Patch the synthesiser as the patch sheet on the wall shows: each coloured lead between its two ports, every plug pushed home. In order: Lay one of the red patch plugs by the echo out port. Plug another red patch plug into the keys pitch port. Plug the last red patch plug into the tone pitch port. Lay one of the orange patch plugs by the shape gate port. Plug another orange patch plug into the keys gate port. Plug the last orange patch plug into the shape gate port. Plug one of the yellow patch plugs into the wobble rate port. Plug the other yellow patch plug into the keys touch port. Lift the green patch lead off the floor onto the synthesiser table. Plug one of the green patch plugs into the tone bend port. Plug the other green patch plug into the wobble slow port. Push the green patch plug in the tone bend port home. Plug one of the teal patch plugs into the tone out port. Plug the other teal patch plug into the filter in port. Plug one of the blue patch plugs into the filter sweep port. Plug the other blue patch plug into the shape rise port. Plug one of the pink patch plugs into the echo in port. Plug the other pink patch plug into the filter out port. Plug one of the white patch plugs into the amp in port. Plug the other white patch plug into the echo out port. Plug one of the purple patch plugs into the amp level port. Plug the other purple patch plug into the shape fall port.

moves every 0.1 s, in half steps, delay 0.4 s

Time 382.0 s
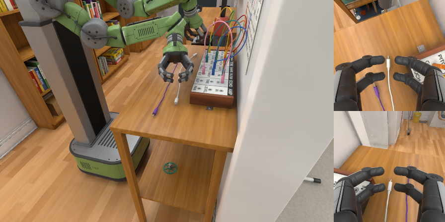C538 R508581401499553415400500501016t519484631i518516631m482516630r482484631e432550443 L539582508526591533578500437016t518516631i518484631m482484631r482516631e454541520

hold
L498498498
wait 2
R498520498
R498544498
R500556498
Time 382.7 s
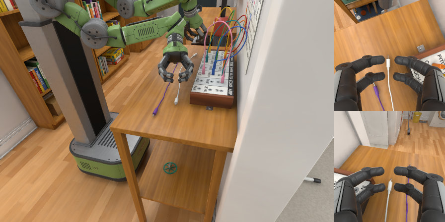C538 R508582401499553415400500501016t519484631i518516631m482516630r482484631e432550443 L539581508526591533578500438016t518516631i518484631m482484631r482516631e454541520

R500558498
R498552498500500498500
R498540500
R498528502
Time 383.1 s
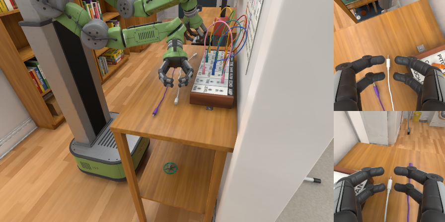C538 R508588401499553415400500501016t519484631i518516631m482516630r482484631e432551443 L539581508526591533578500438016t518516631i518484631m482484631r482516631e454541520

R498516500
R498508500
hold
hold
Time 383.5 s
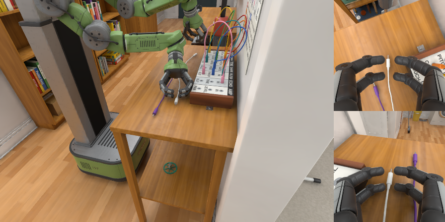C538 R508598401499553415400500501016t519484631i518516631m482516630r482484631e433552443 L539581508526591533578500438016t518516631i518484631m482484631r482516631e454541520

Rt500503500i500497500m500498501r500502501
Rt500505500i500495500m500495501r500504501
Ri500495500m500495500r500505500
Rt500504500i500495500m500495500r500505500
Rt500503500i500495500m500495500r500505500
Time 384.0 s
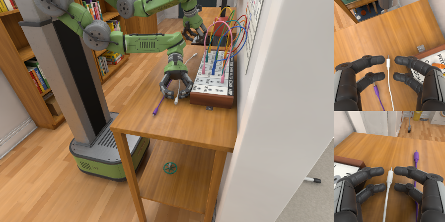C538 R508599401499553415400501501016t519484631i518516631m482517630r482485630e434552443 L539581508526591533578500438016t518516631i518484631m482484631r482516631e454541520

Rt500503500i500495500m500495500r500505500
Rt500504500i500495500m500495500r500505500
Rt500504500i500496500m500498500r500502500
Rt500504500i500494500m500500499r500500499
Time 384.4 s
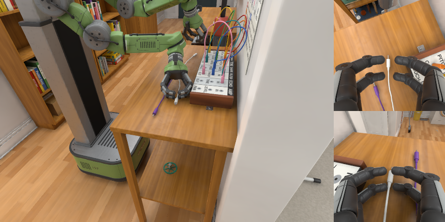C538 R509599401500553415400501501006t519489631i518511631m482513631r482489631e434552443 L539581508526591533578500438016t518516631i518484631m482484631r482516631e454541520

R496504498t500505499i500494499m500500499r500500499
Rt500505499
Rt500506499
Rt500502498i500496497
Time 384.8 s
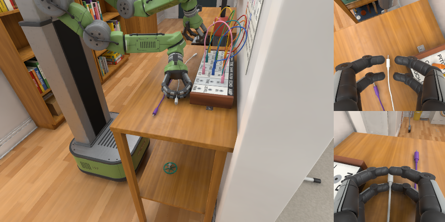C538 R509599401500553415400501501000t519493631i518506631m482511631r482492631e434552443 L539581508526591533578500438016t518516631i518484631m482484631r482516631e454541520

Rt500507494i500488492m500492496r500508496
Rt500513489i500478483m500482489r500518489
Rt500519484i500471474m500474481r500526480
Rt500520484i500470473m500473479r500527479
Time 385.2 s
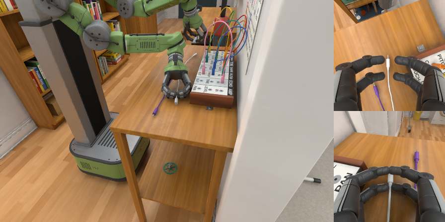C538 R509600401500553415400501501000t519494633i518506633m482511630r482491630e434552443 L539581508526591533578500438016t518516631i518484631m482484631r482516631e454541520

R496494500r500527478
R496488500502500500500
R498480500508500499500
R498478502514502500500
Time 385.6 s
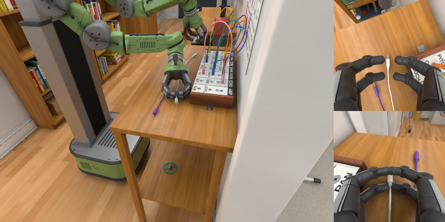C538 R508600401500553415400501501000t519495631i518505631m482510630r482492630e434552443 L539581508526591533578500438016t518516631i518484631m482484631r482516631e454541520

R500476504520504500500
R499482506526504499500
R499484506528504499500
R499484506528504499500 L498498500502500498500
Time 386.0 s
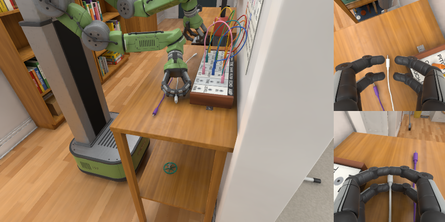C538 R508597401500557418400501501000t519496631i518505631m482511630r482492630e433552443 L539581508526591533578500438016t518516631i518484631m482484631r482516631e454541520

R499484506528504499500 L498500498509500493500
R499484506530506499500 L496502498519500486500
R499484506530506499500 L496502496528500477500
R499484506528504497500 L496504496535500472500
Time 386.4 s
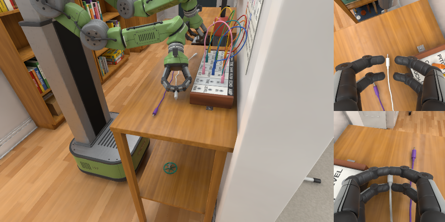C538 R508594403498571430400501504000t519496631i518505631m482511630r482492630e433551441 L539581508526591533578500438016t518516631i518484631m482484631r482516631e454541520

R499486506528504497500 L494504497537500470500
R499488506528504499500 L494506497537500470500
R501488506524504499500 L496504496531500474500
R498492504518502500500 L498502496524502479500
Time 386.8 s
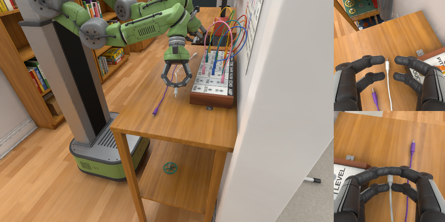C538 R508591404497585447400501508000t519496631i518505631m482511630r482492630e434549438 L539582508537580547578500438016t518516631i518484631m482484631r482516631e451543519

R498494504 L496502498515502488500
hold
hold
hold
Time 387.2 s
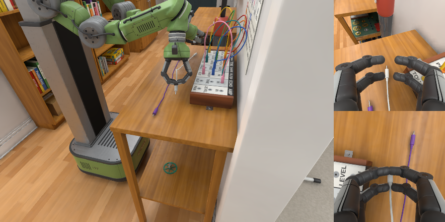C538 R509589406497593464401500510000t519496631i518505631m482511630r482492630e435547435 L539582508551557564578500438016t518516631i518484631m482484631r482516631e447547517

hold
hold
hold
L498500502
hold
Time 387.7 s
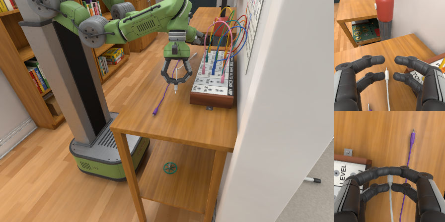C538 R508589407496594466401500510000t519496631i518505631m482511630r482492630e436546435 L538582507553553566578500437016t518516631i518484631m482484631r482516631e446548516

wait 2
L496520502500496500500
L494542505500492500500
L494554505498490500500
L494558505498492500500
L496550502
L498538502500498500500
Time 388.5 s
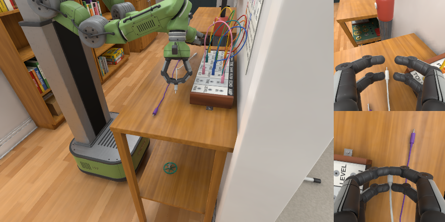C538 R508589407496594466401500510000t519496631i518505631m482511630r482492630e436546435 L538584508552553567579500438016t518516631i518484631m482484631r482516631e447548516

R498498500 L498526500
L498518500
hold
Lr500501500
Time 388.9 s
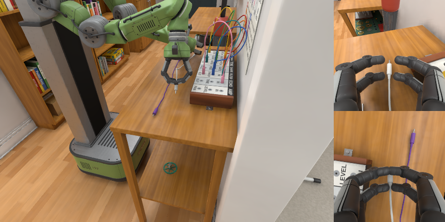C538 R509589407496594466401500510000t519496631i518505631m482511630r482492630e436546435 L537596509549553570582500443016t518516631i518484631m482484631r482516631e449549514

hold
hold
Lt500495499i500505499m500505500r500495500
Li500505499
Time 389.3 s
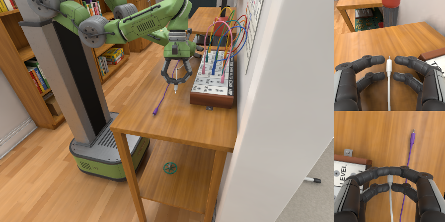C538 R508588406496594466401500510000t519496631i518505631m482511630r482492630e436546435 L537600509548553570582500443016t518516631i518484631m482484631r482515630e450549514

Lt500495500i500505500
Lt500497500i500505500m500505500r500495500
Lt500497500i500504500m500505500r500495500
Lt500497500i500505500m500505500
Lt500496500i500505500m500500501r500500501
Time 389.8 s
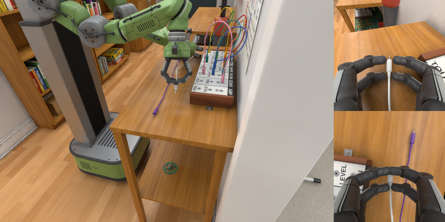C538 R508589406496594466401500510000t519496631i518505631m482511630r482492630e436546435 L537600509548553570582500443008t518512630i518488630m482487630r482512630e450549514

Lt500496500i500505500m500499500r500501500
Lt500496500i500505500
Lt500495500i500506500
L496504502t500495499i500506499
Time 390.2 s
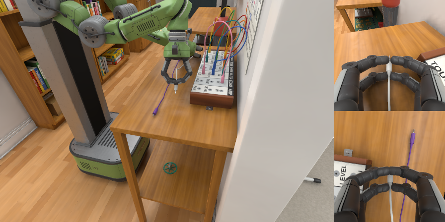C538 R508589406496594466401500510000t519496631i518505631m482511630r482492630e436546435 L537600508548553570582500443000t518509631i518493630m482490631r482509631e450549514

Lt500494498
Lt500496496i500507495m500504498r500496498
Lt500490492i500517488m500513493r500487493
Lt500483486i500525479m500522485r500478485
Lt500480483i500530473m500527479r500473479
R498498500500502500500 L498500502t500480483i500530473
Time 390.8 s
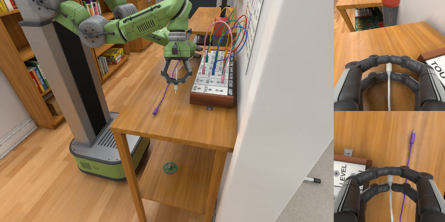C538 R508589406496594466401500510000t519496631i518505631m482511630r482492630e436546435 L538600508548553570582500443000t518506633i518494633m482490630r482509630e450549514

R498498498502506500500 L498492502498500500500r500473478
R498498496502508500500 L498484502496498502500
R496496496502510498500 L498478500492494503500m500527478
R494496497502510498500 L498476498486488504500
R493496495502512500500 L496480498481484506500
